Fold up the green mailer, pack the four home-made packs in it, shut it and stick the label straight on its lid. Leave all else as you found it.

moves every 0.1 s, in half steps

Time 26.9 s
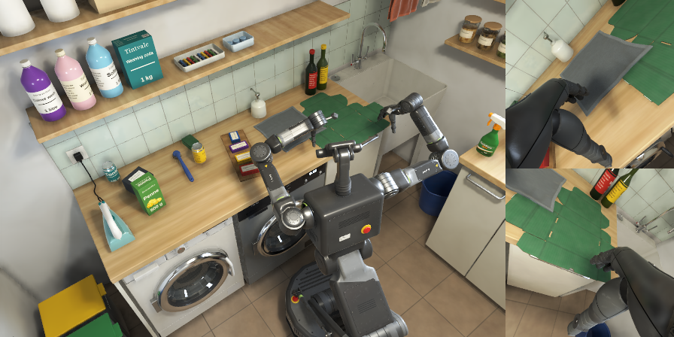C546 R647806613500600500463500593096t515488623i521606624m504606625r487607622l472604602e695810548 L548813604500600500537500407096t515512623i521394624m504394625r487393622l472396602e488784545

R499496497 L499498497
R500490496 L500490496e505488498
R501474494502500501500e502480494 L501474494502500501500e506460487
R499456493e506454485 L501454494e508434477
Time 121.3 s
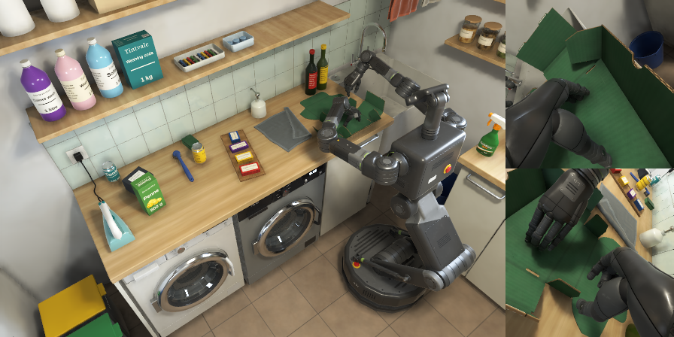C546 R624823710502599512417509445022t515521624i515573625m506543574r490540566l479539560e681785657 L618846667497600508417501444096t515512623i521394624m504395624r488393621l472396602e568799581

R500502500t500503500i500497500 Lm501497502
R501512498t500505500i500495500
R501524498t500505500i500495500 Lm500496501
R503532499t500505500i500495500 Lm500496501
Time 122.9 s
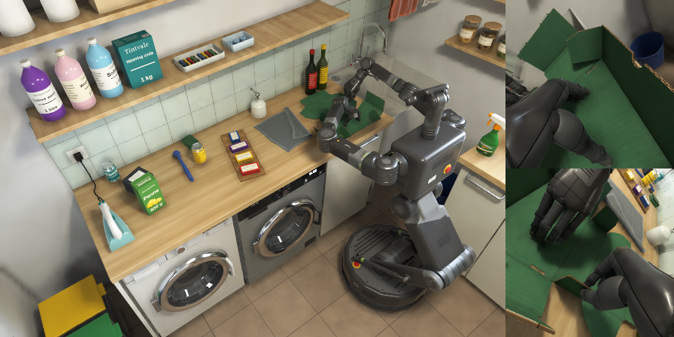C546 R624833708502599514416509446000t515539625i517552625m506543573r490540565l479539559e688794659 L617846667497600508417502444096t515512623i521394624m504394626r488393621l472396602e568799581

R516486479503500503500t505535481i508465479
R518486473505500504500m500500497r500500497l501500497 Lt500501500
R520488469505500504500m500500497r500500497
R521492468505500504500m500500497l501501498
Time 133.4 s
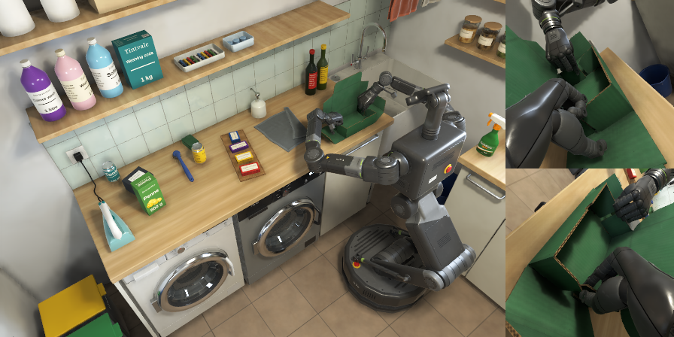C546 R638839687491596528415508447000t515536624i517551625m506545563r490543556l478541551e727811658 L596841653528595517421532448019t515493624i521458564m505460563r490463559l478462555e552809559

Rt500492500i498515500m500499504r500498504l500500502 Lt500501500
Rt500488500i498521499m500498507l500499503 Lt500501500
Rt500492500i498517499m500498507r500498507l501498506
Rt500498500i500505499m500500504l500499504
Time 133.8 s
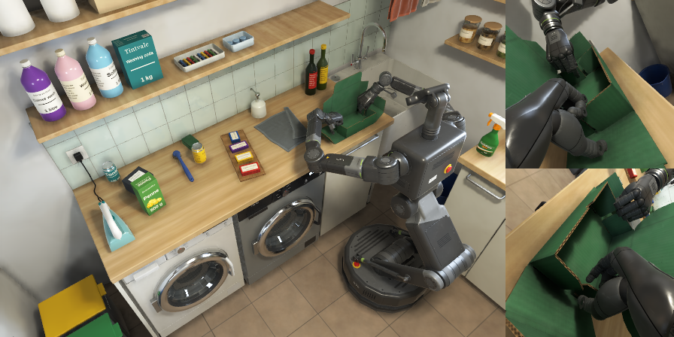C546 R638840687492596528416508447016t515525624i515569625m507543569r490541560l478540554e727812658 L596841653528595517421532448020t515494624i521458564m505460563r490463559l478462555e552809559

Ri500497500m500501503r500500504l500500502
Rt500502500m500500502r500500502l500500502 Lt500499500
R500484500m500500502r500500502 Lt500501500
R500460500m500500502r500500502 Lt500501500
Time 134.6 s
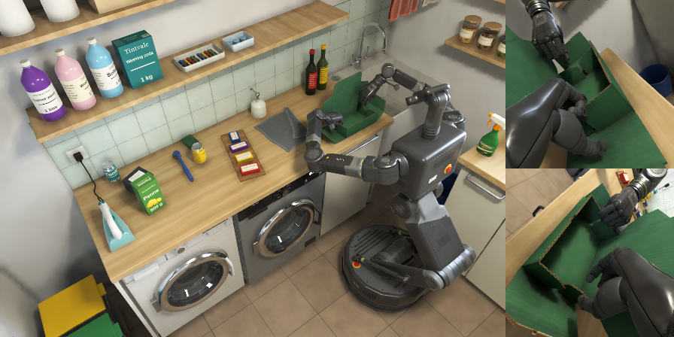C546 R639825687492596528415508447013t515527624i515567625m507543574r490541566l479539559e726806660 L596841653528595517421532448019t515493625i521458564m505460563r490463559l478462555e552809559

R536422503491500505500
R548442514484502513500 Lt500499500
R561460526478502516500 Lt500499500
R568476534474502519500
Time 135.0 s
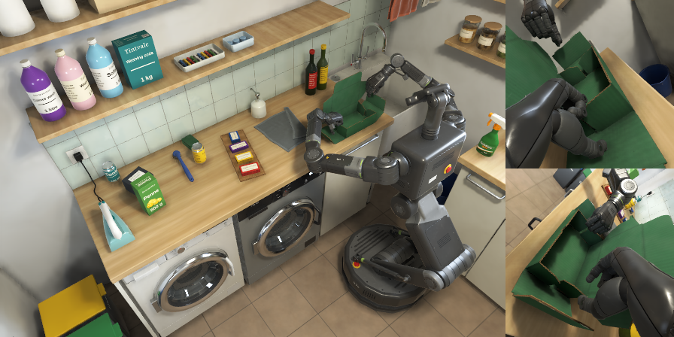C546 R648812689485597519415497448013t515527624i515567625m507543574r490541566l479539559e731801660 L596841653528595517421532448019t515493625i521458564m505460563r490463559l478462555e552810559

R571482537471502522500 Lt500501500
R571486537470504524500
R571484537471504522500 Lt500500499
R571484537471504522500 Lt500499500
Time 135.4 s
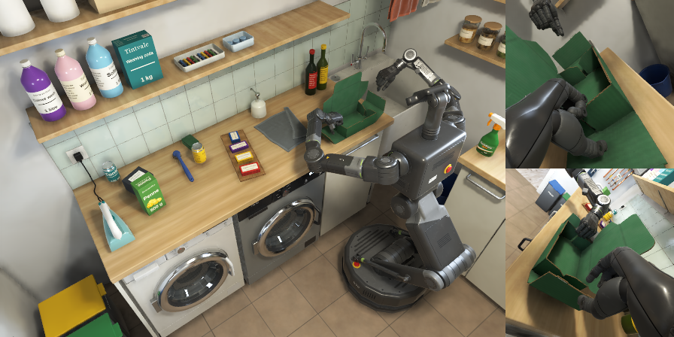C546 R661809695471596502416476452013t515527624i515567625m507543574r490541566l479539559e738803657 L596841653528595517421532448020t515494625i521458564m505460563r490463559l478462555e551810559

R555488528477502518500
R529494515
Lt500501500
Lt500501500
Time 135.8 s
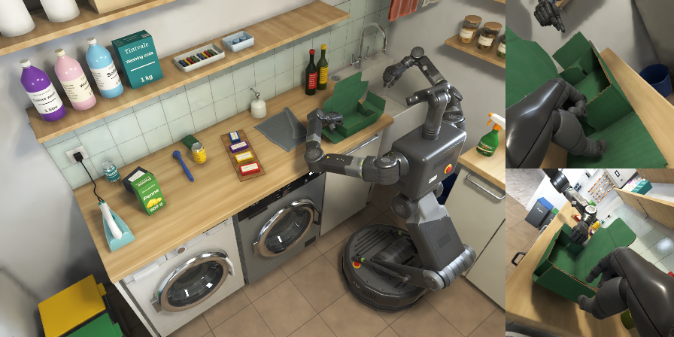C546 R670807699461592491419461457013t515527624i515567625m507543574r490541566l479539559e739803657 L596841653528595517421532448019t515493625i521458564m505460563r490463559l478462555e551810559

hold
hold
Lt500499500
R496498500 Lt500501500
Lt500501500
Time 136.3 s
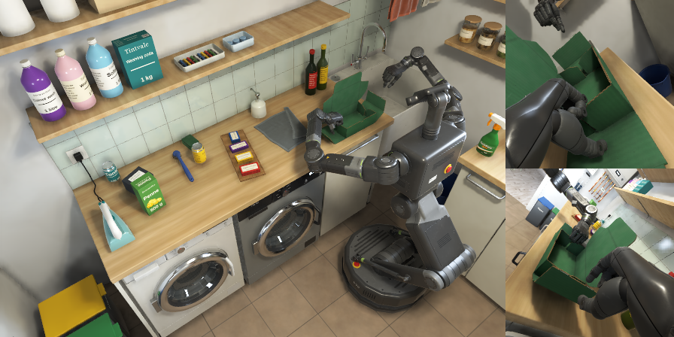C546 R670807699462592491419462457013t515527624i515567625m507543574r490541566l479539559e739803657 L596841653528595517421532448020t515493625i521458564m505460563r490463559l478462555e551810559

R496500500 Lt500499500r501500501
Lt500499500
hold
R498498499 Lt500502500
Lt500501500
Rt500496501i500506502m499500505 Lt500499500
Rt499484502i500519502m498505523 Lt500499500
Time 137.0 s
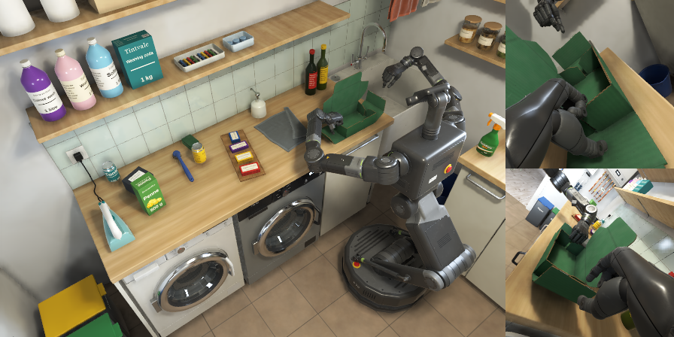C546 R669807699462592491418462457017t515525625i515571627m506543577r490541566l479539559e739803657 L596841653528595517421532448020t515494625i521458564m505460564r491463559l478462555e551810559

Rt500471501i505530501m498527543
Rt500469499i505529498m500552544 Lt500502500
Rt501476497i505518497m502551526 Lt500501500
Ri505509498m501536507 Lt500499500
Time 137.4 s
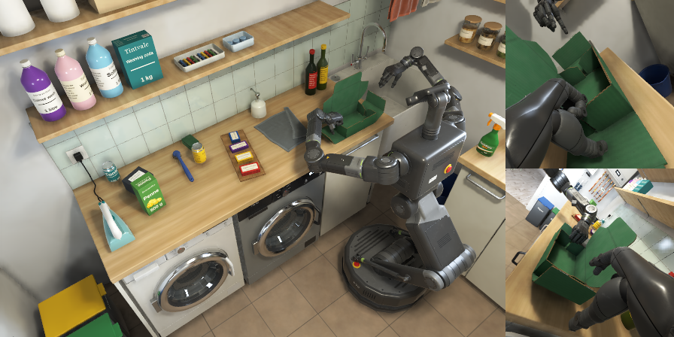C546 R669807699462592491418462457093t515491624i521603625m506595626r490541566l479539559e739803657 L596841653528595517421532448021t515494625i521458564m505460564r491463559l478462555e552810559

Rm501517500
Rm500508499
R498502499499502502500t500502501i500498501m500497500 Lt500502500
R502516501497506507500t500508501i500492500m500490499e522510490 Lt500502500
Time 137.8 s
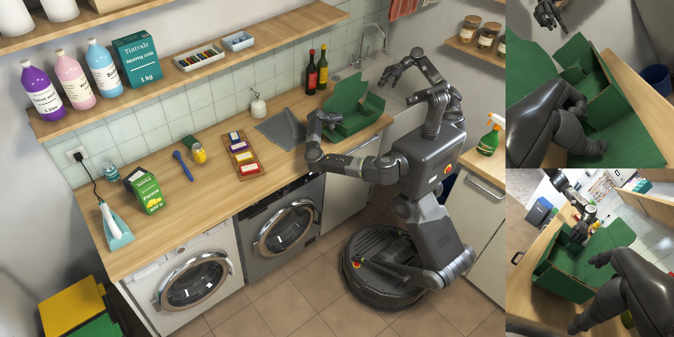C546 R669808699461591491418461457096t515489623i524602625m506603626r490541566l479539559e739804657 L596841653528595517421532448020t515494625i521458564m505460564r491463559l478462555e552810559

R506534502494510515500t500511501i500489500m500488500e537522481 Lt500500499
R508546501492512518500t500513501i500490500m500488500 Lt500499500
R508548501491514520500i500489500m500488500 Lt500499500
R508546501493514521500i500490500m500490500
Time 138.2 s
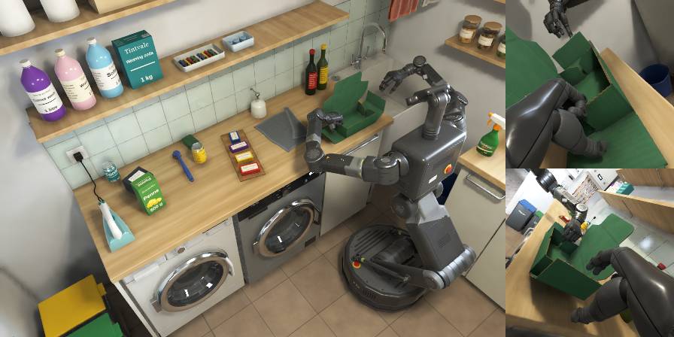C546 R671815700450586490420450466071t515503626i523589626m506589625r490541566l479539559e747809653 L597841653528595517421532448020t515494625i521458564m505460564r491463559l478462555e551810559

R508546501494514519500t500503498i500497500m500495500 Lt500501500
R506546501492514518500t500507499i500497500m500497500 Lt500500499
R506544502492514518500t500506500i500495499m500495499r500500499 Lt500499500
R504528502t499500500i500499500m500499500r500499500 Lt500499500
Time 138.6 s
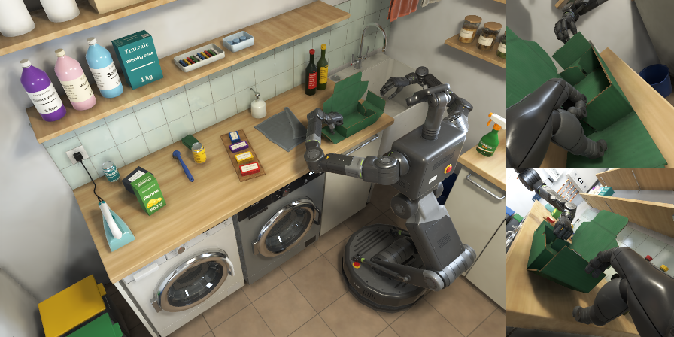C546 R672825700437577492426437477056t515510625i523581625m506581625r490541566l479539559e753816647 L596841653528595516421532448019t515493624i521458564m505460564r491463559l478462555e551810559

R502510501498504504500t500502500i500499500m500499500
Rt500502500i500501501m500502501 Lt500501500
R496498498500500500500m500501500 Lt500501500
hold
R484506491499500502500
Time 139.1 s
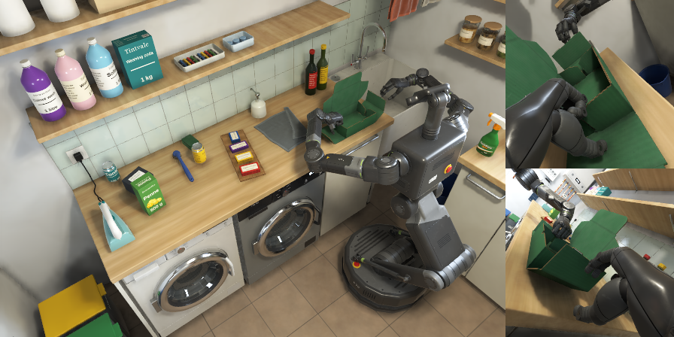C546 R672826700436577492426436478056t515511625i523582626m506582625r490540566l479539559e754816646 L596841653528595516421532448020t515494624i521458564m505460564r491463560l478462555e551810559

R462518477499500506500i500500499
R444528463498498510500 Lt500501500
R440530459497498512500e494530489 Lt499500500
R442524462497498512500e493526491 Lt500499500
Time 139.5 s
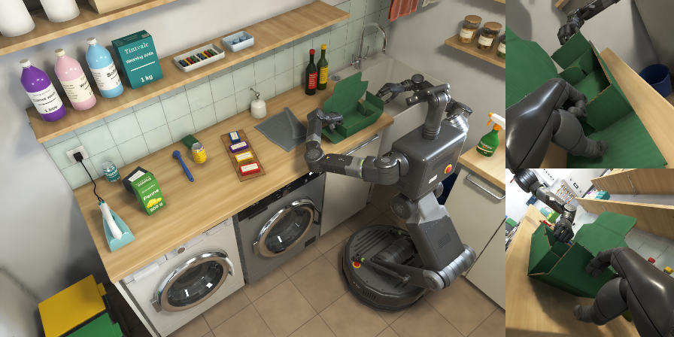C546 R663830694432573490430432478056t515511625i523582625m506582625r490540566l479539559e753821644 L596841653528595516421532448020t515494625i521458564m505460564r491463560l478462555e552810559

R448516464498500510500 Lt500499500
R450510465499500508500
R453498469 Lt500501500
R455490472500500500500i501500501
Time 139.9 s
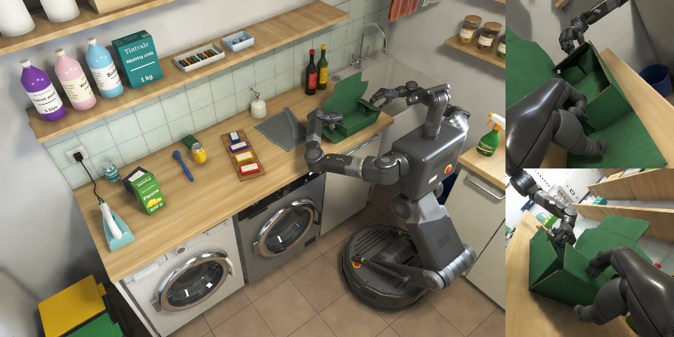C546 R653832688428568490434428479056t515511625i523583625m506582625r490540566l479539559e751826643 L596841653528595516421532448020t515493625i521458564m505460564r491463560l478462555e552810559

R458484475501500494500 Lt500500499
R462484477503500488500 Lt500499500
R463484480505500485500i500499500
R465488480506498481500
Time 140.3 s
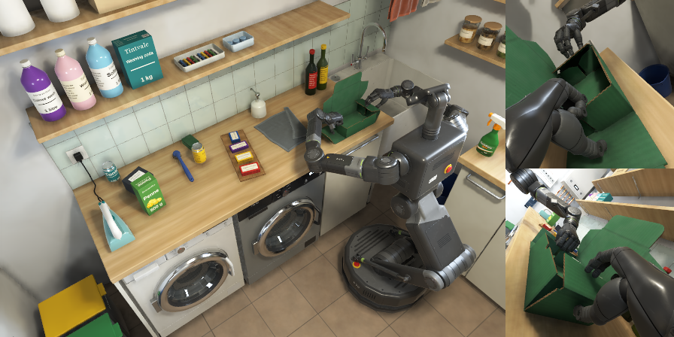C546 R646830683433573491430432478057t515510625i524583626m506582625r490540566l479539559e749824645 L596841653528595516421532448020t515493624i521458564m505460564r491463560l478462555e552810559

R466492483505496478500 Lt500501500
R471498487509490475500 Lt500501500
R474502489509484474500t500508500i500497500m500497500r500501499l500500499 Lt499500500
R479506493509480474500t500510500r500501498l500500498e459474528 Lt500499500
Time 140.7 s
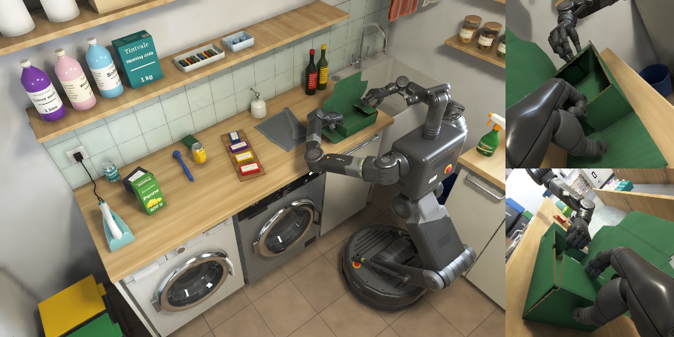C546 R641829680446584491421446470058t515508625i524582626m506581625r490540566l479539559e744819650 L596841653528595517421532448020t515494625i521458564m505460564r491463560l478462555e552810559

R481510494510478472500r500500497l500500497
R485512495512478472500t500508499i499497499m500498499r500500497 Lt500501500i500500499
R485514494514476473500t500508499m500498499r500500497l501501498 Lt500501500
R487514494511480479500m500498500l501501498 Lt500500499
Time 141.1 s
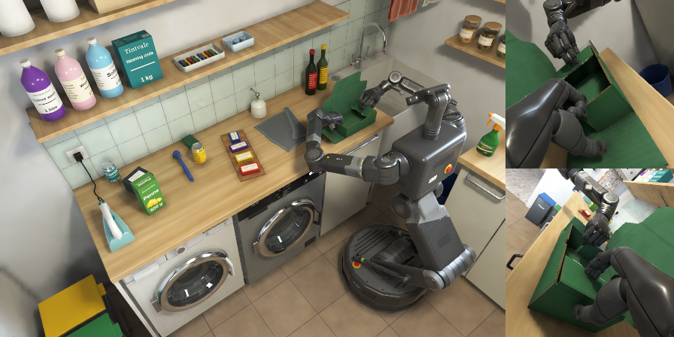C546 R639832680465593491418465454051t516513624i523579625m506578624r490540562l478540556e735814656 L596841653528595516421532448020t515494625i521458563m505460564r491463560l478462555e552810559

Rt499506500r500501498l500501498 Lt500499500
R493506497502496496500t499503500i501501500m500501500r500501498 Li500500501r499500500
Rt499502500m500502500 L499514497496500498500
Rt499502500i500502500r500500501l501499501 Lt500501500
